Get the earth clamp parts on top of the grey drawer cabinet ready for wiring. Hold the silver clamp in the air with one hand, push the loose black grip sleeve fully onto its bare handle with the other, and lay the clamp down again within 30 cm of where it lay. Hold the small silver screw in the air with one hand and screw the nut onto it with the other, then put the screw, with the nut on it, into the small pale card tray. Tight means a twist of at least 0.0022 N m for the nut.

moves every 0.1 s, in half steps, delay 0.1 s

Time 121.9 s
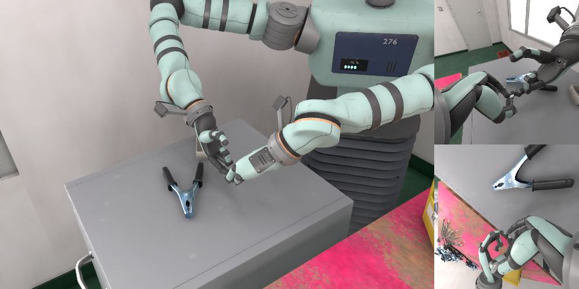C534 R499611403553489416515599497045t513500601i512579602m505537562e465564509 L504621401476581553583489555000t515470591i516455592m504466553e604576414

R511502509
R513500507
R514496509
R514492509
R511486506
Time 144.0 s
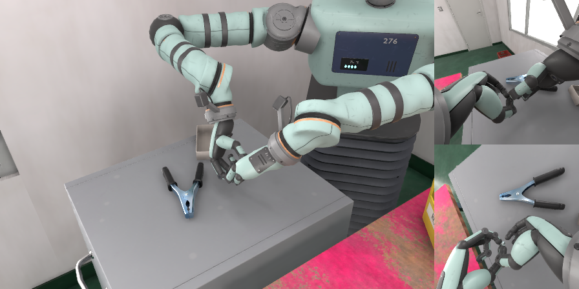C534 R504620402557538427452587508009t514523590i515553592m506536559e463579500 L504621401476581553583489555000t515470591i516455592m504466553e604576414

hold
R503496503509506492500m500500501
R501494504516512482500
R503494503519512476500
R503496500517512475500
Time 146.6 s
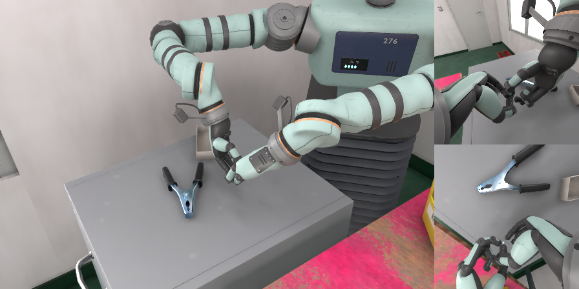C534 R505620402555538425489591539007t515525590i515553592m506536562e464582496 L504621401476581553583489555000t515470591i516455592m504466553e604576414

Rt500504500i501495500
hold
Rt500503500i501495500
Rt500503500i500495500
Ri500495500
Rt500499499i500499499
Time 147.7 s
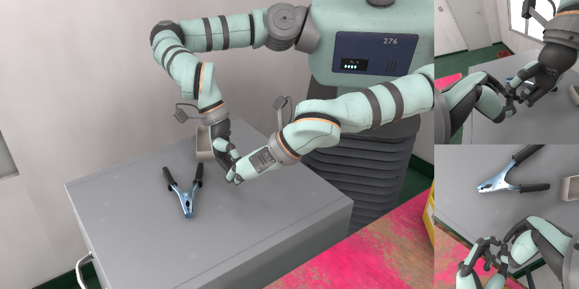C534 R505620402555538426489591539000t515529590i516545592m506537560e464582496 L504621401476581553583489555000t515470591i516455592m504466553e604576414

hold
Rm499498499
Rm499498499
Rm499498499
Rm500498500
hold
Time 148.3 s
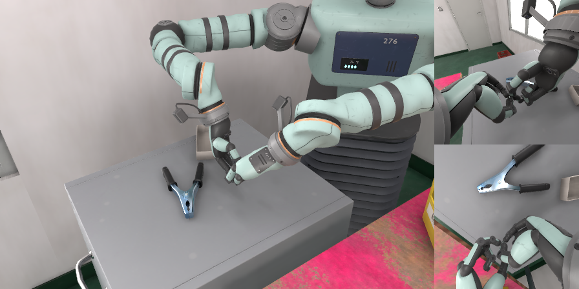C534 R505620402555538425489591539000t515529591i516545592m505534556e464581496 L504621401476581553583489555000t515470591i516455592m504466553e604576414

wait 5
Lt500498499i500503498
Lt500501500i500501500
Li500499500
Lt500502500i500498500
Lt500502500i500497500
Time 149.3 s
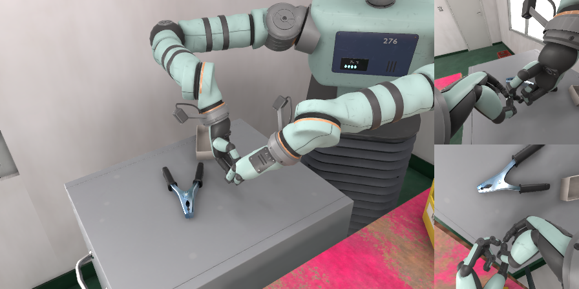C534 R505620402555538425489591539000t515530591i516545592m505533557e464581496 L504621401476581553583489555000t515471591i516454592m504466553e604576414

Lt500503500i499497500
Li499495500m500500501
Lt500501500m501499505
Lm501499506
Lm500499506
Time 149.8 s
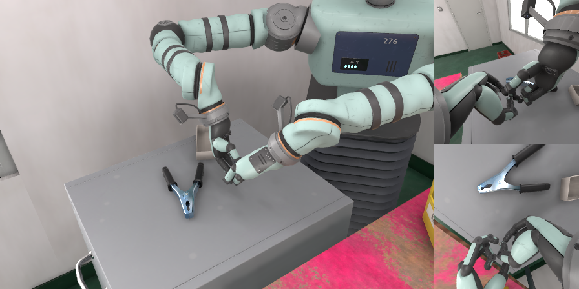C534 R505620402555538425489591539000t515530591i516545592m505533557e464582496 L504621401476581553583489555004t515474591i515448592m505465556e604576414

Lt499500500m500499504
Lm500500502
Lm500499501
Lm500499501
hold
L506498500m500499501
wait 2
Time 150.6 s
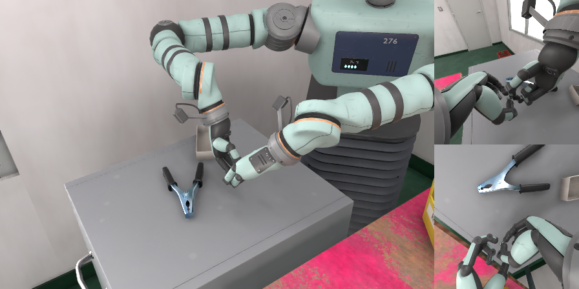C534 R505620402555538425489591539000t515530591i516545592m505533557e464582496 L504621400476581553583489555006t514474591i515448592m505464562e604576414

hold
R501496501491494511500
R501498501484490524500
R501498501481488527500
R501496501481486527500
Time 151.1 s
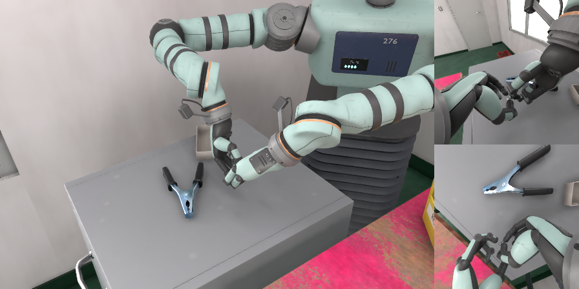C534 R504620402554539425477592531000t515530591i516545592m505533557e464581497 L504621400476581553583489555006t514474591i515448592m505463562e604576414

R501496501483486525500
R501498501481488524500
R501498501480488525500
R501496501481486527500
R501496501483486525500
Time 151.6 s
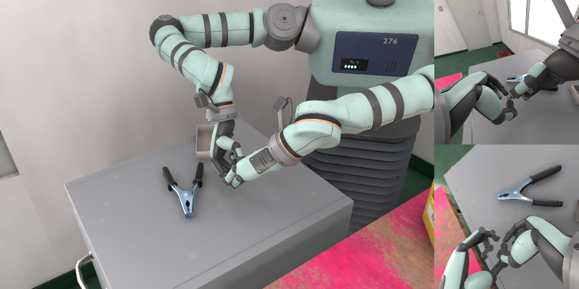C534 R504621402554538425452587510000t515530591i516545592m505533557e463579499 L504621400476581553583489555006t514474591i515448592m505463562e604576414

R501496501483488525500
R501498501483488525500
R501498501480486525500
R501496501480486525500
R501496501483488525500
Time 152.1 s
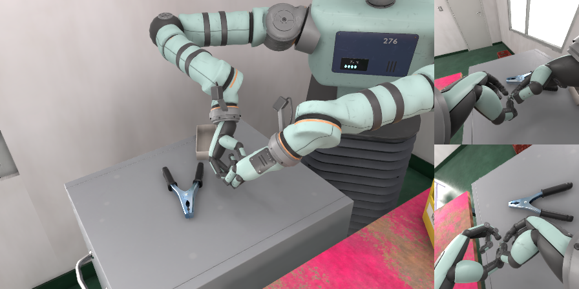C534 R504621402555539426432573488000t515530591i516545592m505533557e463579502 L504621400476581553583489555006t514474591i515448592m505463562e604576414

R503498500483488525500
R503496500481488524500
R501496501488492514500
hold
hold
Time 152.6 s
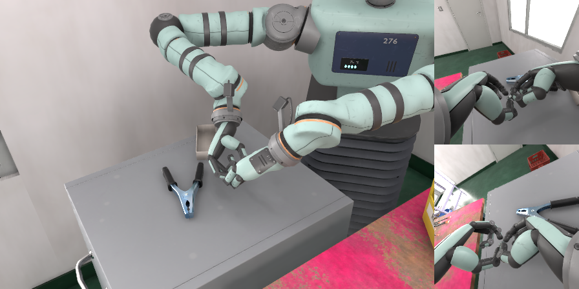C534 R504621401555539426422557472000t515530591i516545592m505533557e463579504 L504621400476581553583489555006t514474591i515448592m505463562e604576414

hold
hold
L504496501
L506498500
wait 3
Lt500495500i501506500
hold
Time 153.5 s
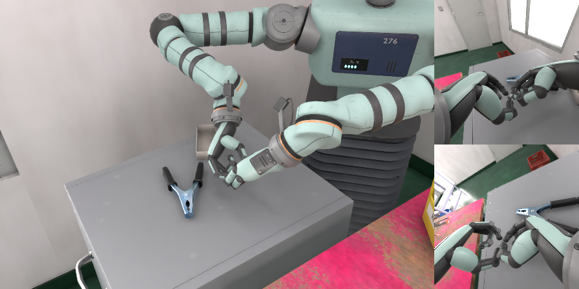C534 R504621401555539426423557472000t515530591i516545592m505533557e463579504 L504622400476581553583489555006t514474591i515448592m505463562e605577414

Li501506500
Lt500502499i500506499
L503496503t500500499i500502499
Lt501497498i501503498m500500499
Li501503497m500500497
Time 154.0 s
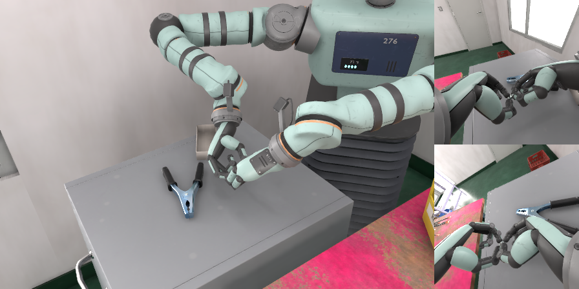C534 R504621401555539426423557472000t515529591i516545592m505533557e463579504 L504622400476581553583489555000t514471590i516454592m505463562e604577414

Lt501496499i501504498
Lt501495498m500500497
Li501505498m500500497
Lt501494497i501506497
Lm499503499
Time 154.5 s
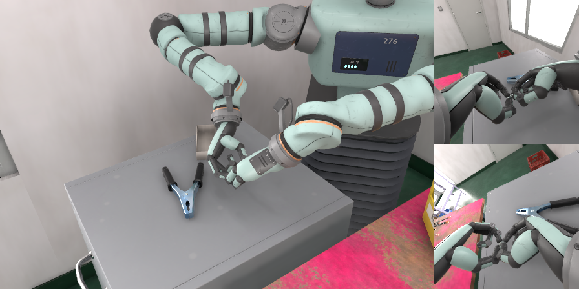C534 R504621401555539426423557472000t515529591i516545591m505533557e463579504 L504622400476581553583489555000t515470590i516455592m505463558e604577414

Lm499503499
hold
Lm500502500
hold
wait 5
R504498501509508489500
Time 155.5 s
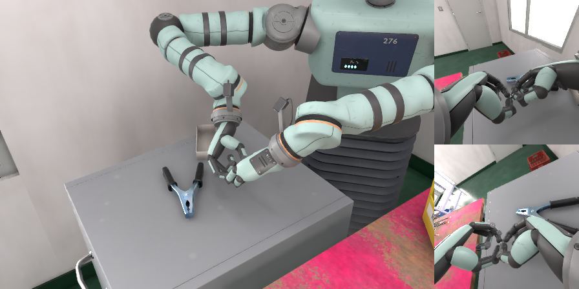C534 R504621401555539426422557472000t515529591i516545591m505533557e463579504 L504622400476581553583489555000t515470590i517455592m505467557e604577414

R504498501519514479500
R504496501520516475500e502494482
R504496501520518475500
R504496501522518473500
R504494501522516473500
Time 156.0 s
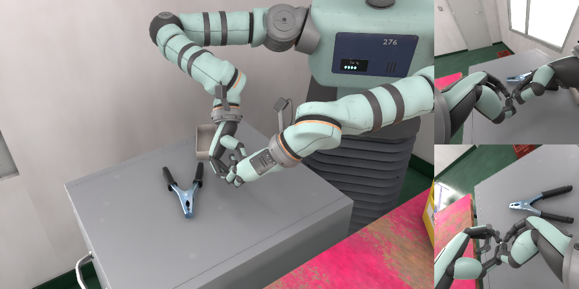C534 R504621402553540425432573491000t515529591i516545591m505533557e463578501 L504622400476581554583489555000t515470590i517455592m505467557e605577413

R504496501520516475500
R506496500520516478500
R503496500513510487500
R503496500504502496500
hold
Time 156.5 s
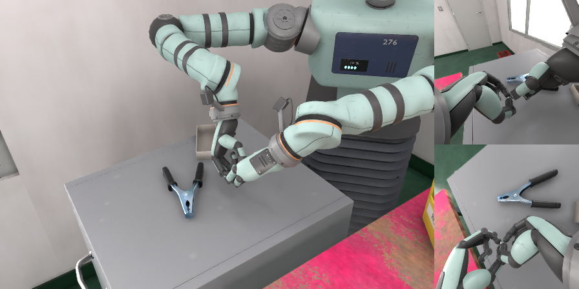C534 R504620402551542425449585513000t515529591i516545591m505533557e464578498 L504622400476581553583489555000t515470590i517455592m505467557e605577413

hold
R504496501509508489500
R504496501517516478500
R503496500520516475500
R503496500520516475500
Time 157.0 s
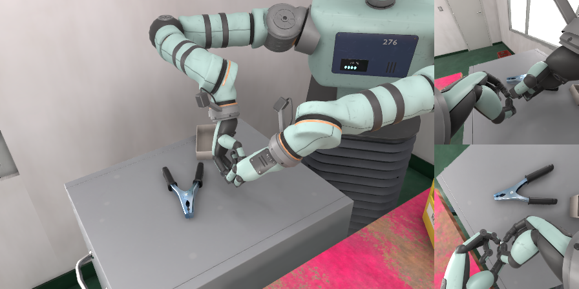C534 R504620402550543425458588522000t515529591i516545591m505533557e464579497 L504622400476581553583489555000t515470590i517455592m505467557e605577413

R504496501520518475500
R504496501522518473500
R503496500522516473500
R503496500519514476500
R503496500512510486500
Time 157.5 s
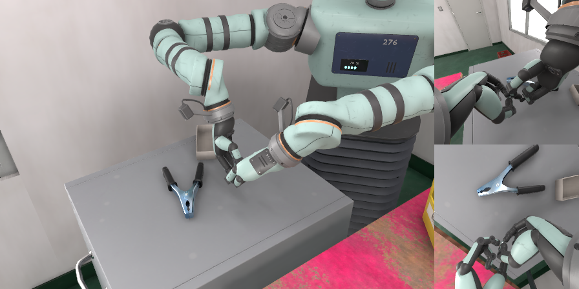C534 R505620402549545426486588545000t515529591i516545591m505533557e464581493 L504622400476581553583489555000t515470590i517455592m505467557e605577413

hold
hold
R504496501509506489500
R503496500519514479500
R503496500520516475500
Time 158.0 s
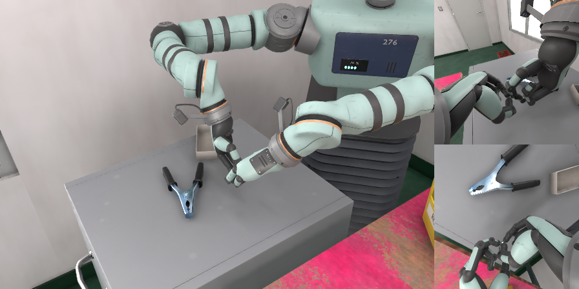C534 R505620402549547426497585552000t515529591i516545591m505533557e465581492 L504622400476581553583489555000t515470590i517455592m505467557e605577413

R503496500520518475500
R503496500520518475500
R503496500519516476500
R503496500513508485500
R504496501504502496500
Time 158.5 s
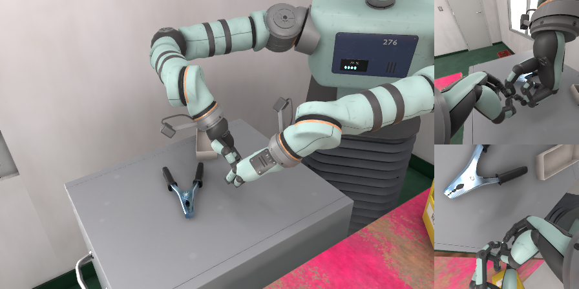C534 R505620402548549428526571566000t515529591i516545591m505533557e465584489 L504622400476581553583489555000t515470590i517455592m505467557e605577413

hold
hold
R501496501509508489500
R503496500517514478500
R503496500520516475500
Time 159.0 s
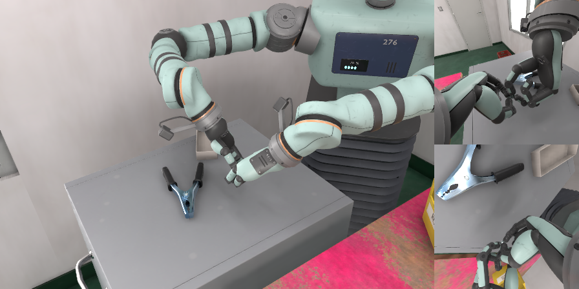C534 R505619402549550428532566568000t515529591i516545591m505533557e465585488 L504622400476581553583489555000t515470590i517455592m505467557e605577413

R501496499520518475500
R503496500522518473500
R503496500520516475500
R503496500512510486500
hold
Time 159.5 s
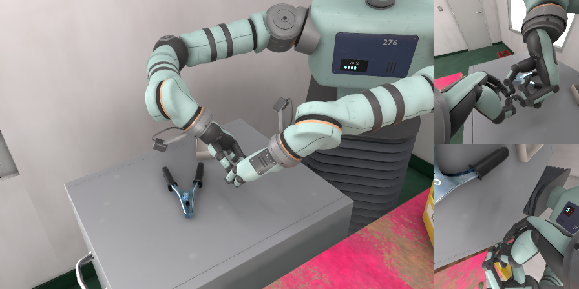C534 R505619401550552431557541571000t515530591i516545592m505533557e466588487 L504622400476581553583489555000t515470590i517455592m505467557e605577413

R503498503500500500500
hold
R503496500501500499500
R503496500509506489500
R503496500516514479500
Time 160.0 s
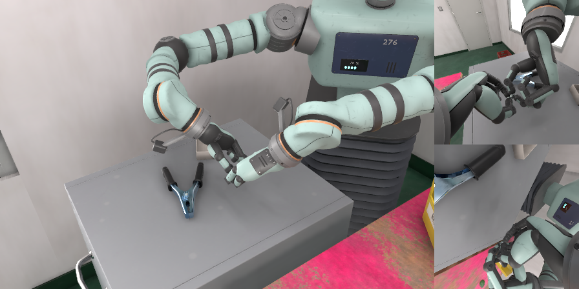C534 R505619401550552431559538571000t515530591i516545592m505533557e466589486 L504622400476581553583489555000t515470590i517455592m505467557e605577413

R503496500520518475500
R503496500520518475500
R503496500520516475500
R503498500519514476500
R503498500512510486500
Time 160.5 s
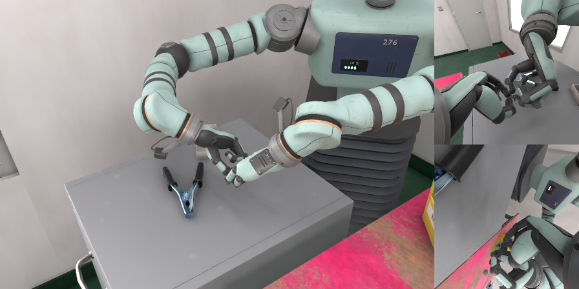C534 R505619401552553433575510566000t515530591i516545592m505533557e467593486 L504622400476581553583489555000t515470590i517455592m505467557e605577413

hold
hold
R501496501509506489500
R501496501517514478500
R503498500522518473500
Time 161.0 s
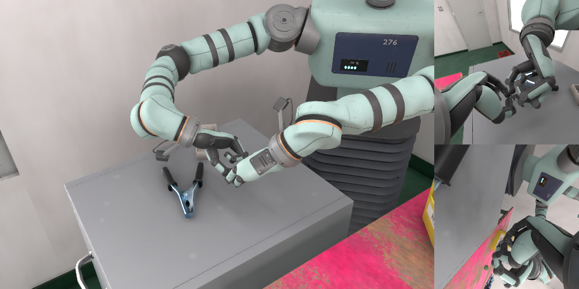C534 R505619401553553434579497561000t515530591i516545592m505533557e467595487 L504622400476581553583489555000t515470590i517455592m505467557e605577413

R503496500522518473500
R503496500520516475500
R503496500519516476500
R503496500510510485500
hold
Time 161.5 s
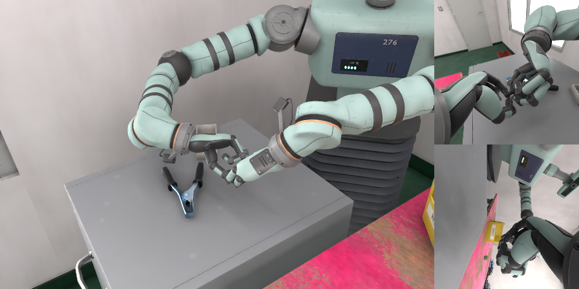C534 R505619401555553436584467544000t515530591i516545592m505533557e467599489 L504622400476581553583489555000t515470590i517455592m505467557e605577413

R503498503500500500500
hold
hold
R503496500
Lt500497499i500503499
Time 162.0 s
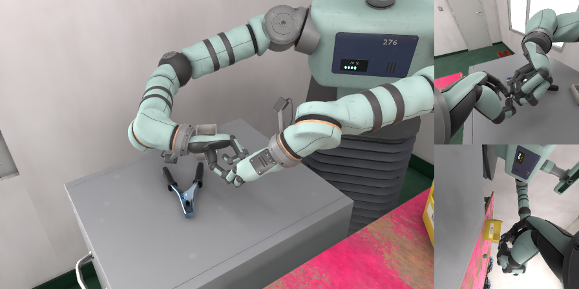C534 R504619401555553436583464542000t515530591i516545592m505533557e467600489 L504622400476581553583489555000t515470590i517455592m505467557e605577413

Lt500501500i500501500
Li500499500
Lt500502500i500498500
Lt500503500i500497500
Lt500503500i500497500
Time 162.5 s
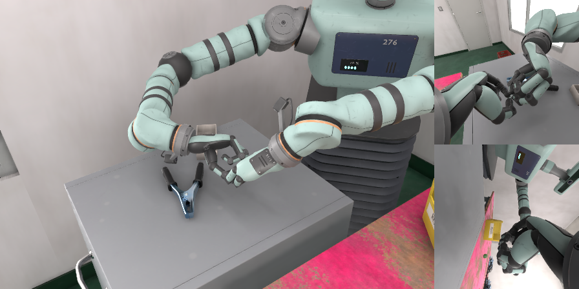C534 R504619400555553436583464542000t515530591i516545592m505533557e467600489 L504622400476581553583489555000t514471590i516454592m505467557e605577413

Li500496500
hold
hold
hold
Li499498499m500499502
Lm501498503
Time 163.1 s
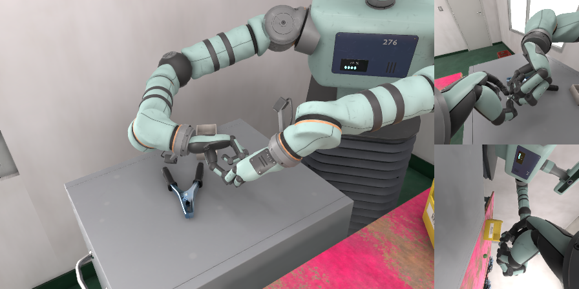C534 R504619400555553436583464542000t515530591i516545592m505533557e467600489 L504622400476581553583489555003t514474590i516449592m505467557e605577413

Lt500499500m501498503
Li499500500m500498503
Lm500498503
R503496503494496506500
R504496504487490515500 Lm500499501
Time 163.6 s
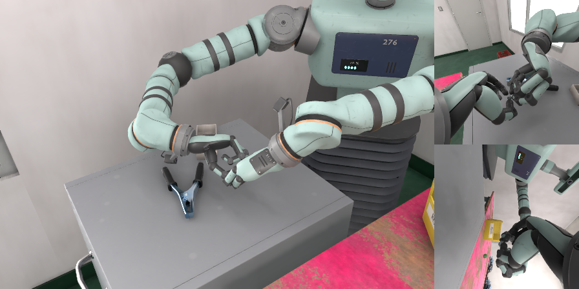C534 R504619400555553436583464542000t515530591i516545592m505533557e467600489 L504622400476581553583489555005t515473590i515447592m505465561e605577413

R506496503483486522500
R504496501480484525500
R503496503478482527500
R504498504481484527500
R504496504481484527500
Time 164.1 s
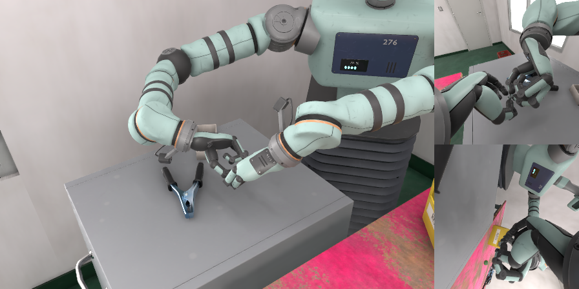C534 R505619401554553434581489557000t515530591i516545592m505533557e467596487 L504622400476581553583489555005t515473590i515447592m505464562e605577413

R503496503480484525500
R503498503480484525500
R503496503480484525500
R503496503480482525500
R504498504480482525500
